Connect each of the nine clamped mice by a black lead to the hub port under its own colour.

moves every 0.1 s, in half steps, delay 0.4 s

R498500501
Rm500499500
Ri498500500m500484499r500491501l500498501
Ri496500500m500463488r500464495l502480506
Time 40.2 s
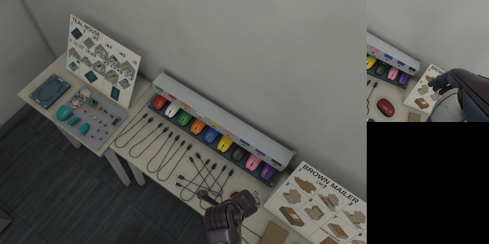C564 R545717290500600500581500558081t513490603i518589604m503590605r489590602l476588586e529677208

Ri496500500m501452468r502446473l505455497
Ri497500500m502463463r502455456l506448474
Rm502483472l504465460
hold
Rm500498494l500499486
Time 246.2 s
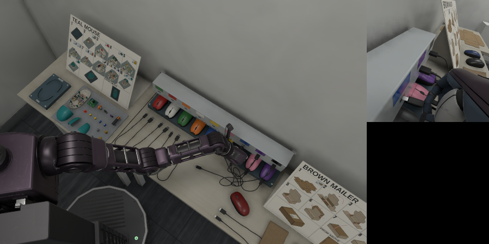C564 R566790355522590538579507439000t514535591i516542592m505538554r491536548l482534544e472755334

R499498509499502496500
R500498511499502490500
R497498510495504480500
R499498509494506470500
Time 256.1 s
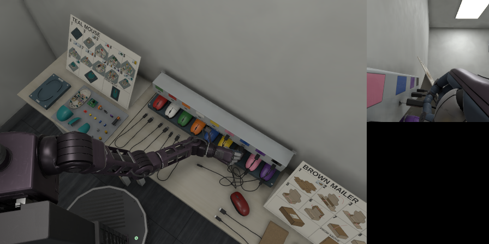C564 R567790355587547514544437436000t514535591i517542592m505537557r491535551l482534546e465759332

R499498504497502492500
R499498504497502492500t501503498
R500498506i500496498
R498498507499500496500t501504498
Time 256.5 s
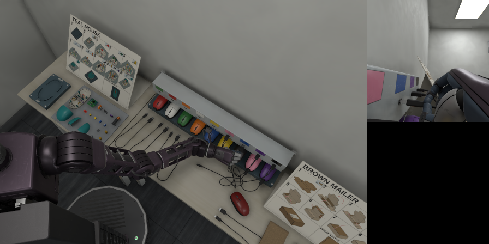C564 R568790354588546514544436437000t514535591i517542592m505537557r491535551l482534546e466759332

Rm500500499r500500499
R498498507t502505497i501495497l500500499
Rm500500498r500501498
hold
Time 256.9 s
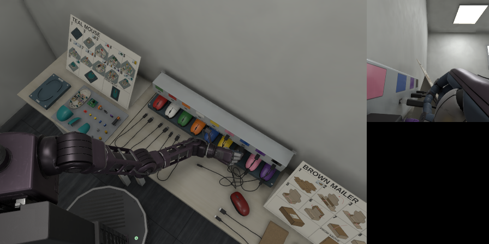C564 R568790355590543512540433437000t514535591i517542591m505537557r491535551l482534546e468757333

Rm500501498l500501499
hold
R500496506t501506497i500494497
Rt502510495i501491495
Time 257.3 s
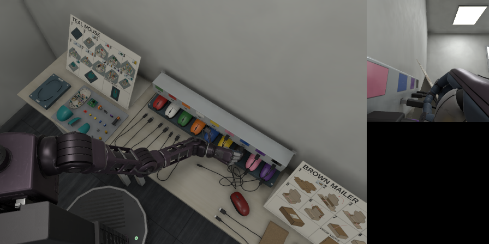C564 R568790355590542512540433437000t514535591i517542591m505537556r492535550l482534545e469757333

R498494507499498498500t502511494i501490494m500500499r500500499l500500499
R496494508i502490493
R494494508502496499500r500501499
R497494510504496499500m500500499r500501499
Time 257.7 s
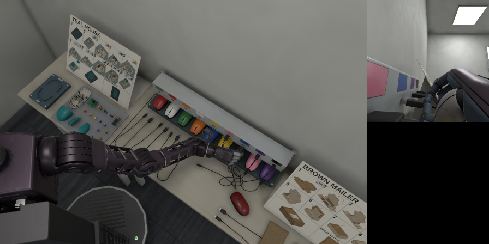C564 R568790355590542512540433437000t514535591i517542591m505538554r491536549l482535544e469757333

R497494510504496499500
R498494511504496499500
R498494513502494499500
R500494513502496499500
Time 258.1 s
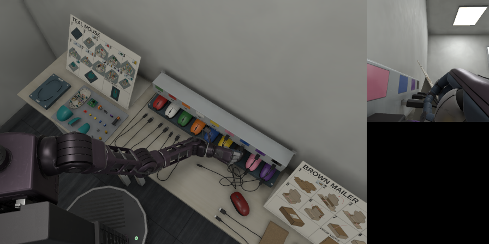C564 R568790355590541513540433438000t514536591i516543592m505538553r492536548l481535543e468757333

R502496512502496499500
Ri502489493
hold
hold
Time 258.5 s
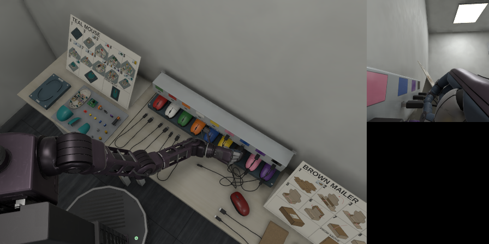C564 R567789356590540517541434437000t514536590i516543591m505538553r492536547l481535543e467758332

R502498512503498501500
R503498514503498503500
R502500516506496504500
R504500518506496504500
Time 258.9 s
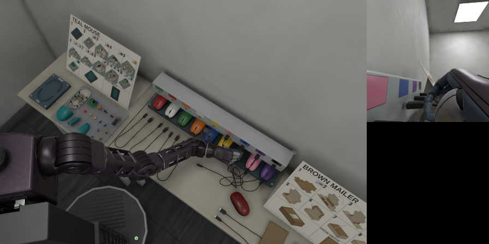C564 R567789356590540518542435437000t513536590i516543591m505538553r492536547l481535543e467758331

R504500518506496504500
R507498519506496504500
R507498521505496502500
R507498521505496502500
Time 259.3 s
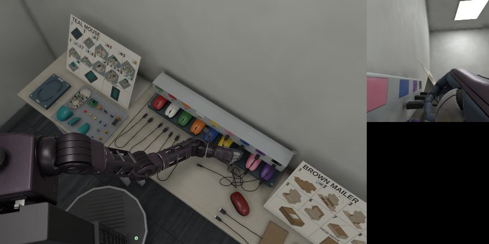C564 R567789356589541520543437436000t513536590i516543591m505538553r492536547l481535543e467759331

R505498515
R507498514503498501500
hold
hold
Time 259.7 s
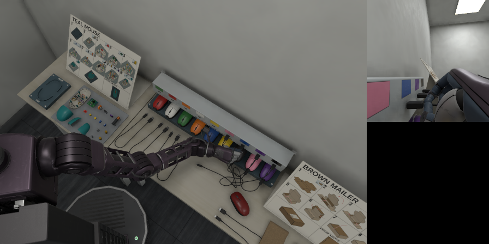C564 R567789358588542523546441434000t513536590i516543591m505538553r492536547l481535543e467759331

R503498508500500500500i502489494
R498498501t502505496i501494496m500500502r500499501l501500501
R496498499t501495499i499504499m500499504r500499503l501498504
R496500499499500503500t501489501i499510501m500500506r500497506l500499504
R497498497499500509500t501488501i498512501m500499505r500498507l500499503
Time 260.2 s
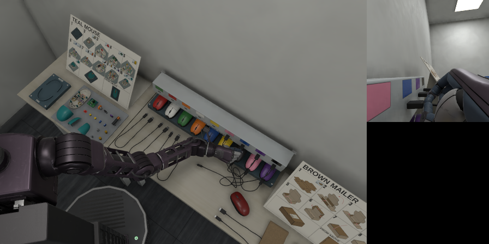C564 R567789358587542525547442433000t513536590i516543591m505538553r492536547l481535543e467759331

R496496495500498519500t502488502i499511502m500500503e477512506
R500494494503494533500t502491501i498510501m500500502l500500501
R499496496503490545500t501498500i500502500m500500504l500500501
R499492496503490552500t500501500i500498500m500500503l500500501
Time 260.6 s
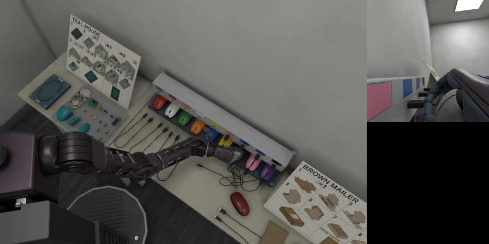C564 R567789358587543525547443433000t513534589i516546590m505537556r492535550l482533546e465760330

R497492497504488554500l500500501
R497494497503488558500t499502500l501499502
R497496499503486558500e547484471
R493492498503488544500t500501500
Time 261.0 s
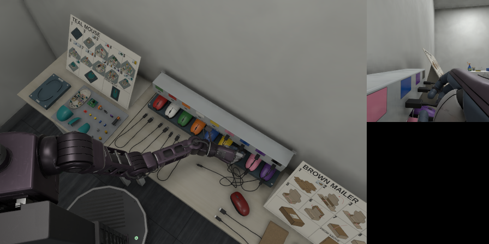C564 R567790357576558528559454434013t515522590i514557592m505537560r492533555l482534548e460762332

R489486493
R481474488500494506500
R475464483499492503500
R466472482495474504500
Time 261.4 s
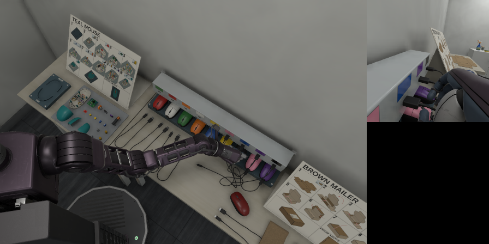C564 R566789356549580534576480438009t514524590i515554592m505537562r492533555l482533550e462761332

R458492483492454507500
R450512486488436508500
R447518487486430509500
R443522488486428509500
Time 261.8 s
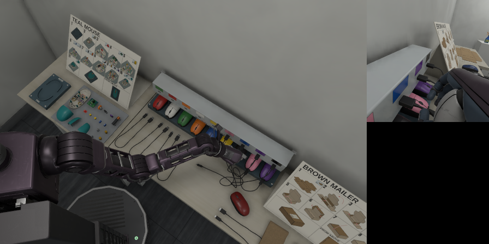C564 R563785355539584537580488442008t515525590i515554592m505537562r492533555l482532550e463761328

R443524488486428509500
R445530489486426507500
R452534489484426503500
R457542492484426502500
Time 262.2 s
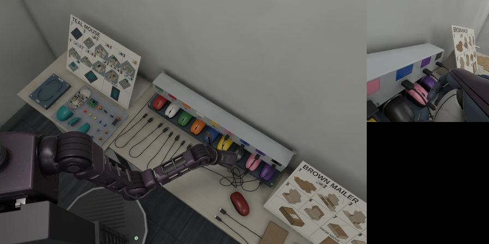C564 R554786352521589541596489474008t515525590i515554592m505537562r492533555l482532550e462762310

R462548494485426499500
R469554496486428496500
R475556496485428493500
R480556497484428491500
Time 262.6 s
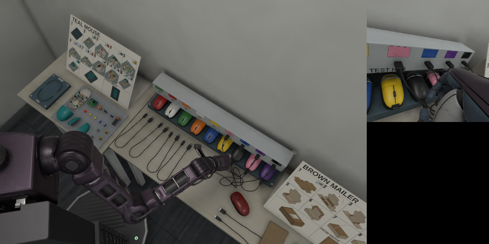C564 R544791350498593537597494521008t515525590i515554592m505537562r492533555l482532550e465755292

R478556499487430492500
R479554501489442493500
R480550503492456494500
R482546504494474496500
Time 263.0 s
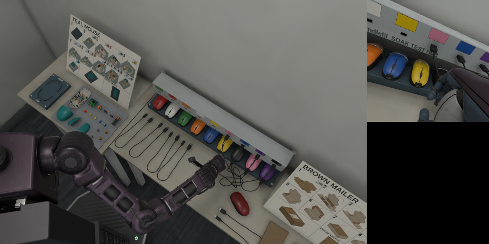C564 R537801348486596523577496564008t515525590i515554592m505537562r492533555l482532550e473747285

R485542505
R489528506
hold
R496502501
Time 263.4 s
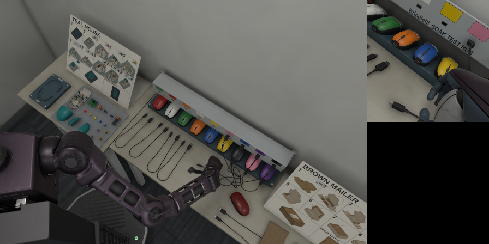C564 R534812347484598510547499588008t515525590i515554592m505537562r492533555l482532550e478745290

hold
hold
Re496506508
Re485520518
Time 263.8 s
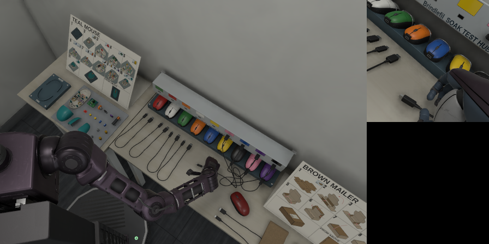C564 R532818348484598508542500591008t515525590i515554592m505537562r492533555l482532550e478748294

R499498503e475532532
Re472536540
Re472534546
Re475530551
Re478526552
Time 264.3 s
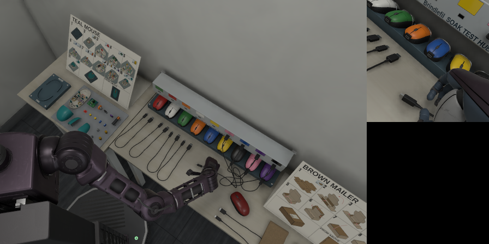C564 R532818348484598508542500591008t515525590i515554592m505537562r492533555l482532550e477749295

R496500501
hold
hold
R494510506t500501500i500498500
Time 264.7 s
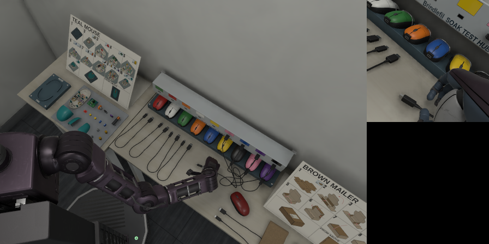C564 R532818348484598508542499591008t515525590i515554592m505537562r492533555l482532550e471755303

R491520512t500501499i500498499
R491528512498502501500t500503498i501496498m500500498r500500498l500500498
R494526506t500500499i500499500m499500500r500501500l500501500
R497516503t500502499i500497499m500500499r500501499l500501499
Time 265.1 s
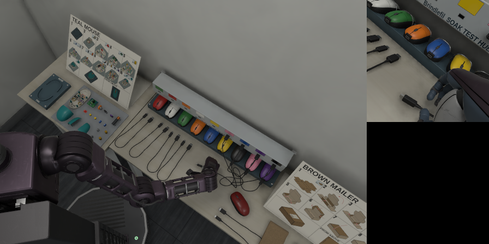C564 R532818348484598508542500591008t515525590i515554592m505537562r492533555l482532550e469758307

Rt500500501i500501501m500500501r500500501l500500501
Ri500498500
Rt500498501i500501501m500500501
Rt500500501
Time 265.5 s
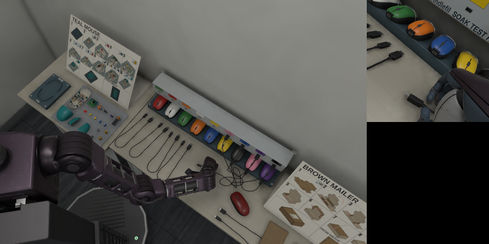C564 R531822350484598507543501590005t515527589i515551591m505537561r492534554l482533549e469758309

Rt500504500i501495500
hold
Rt500504500
Rt500503500i500495500
Rt500503500i500496500
Rt500503500i500496500
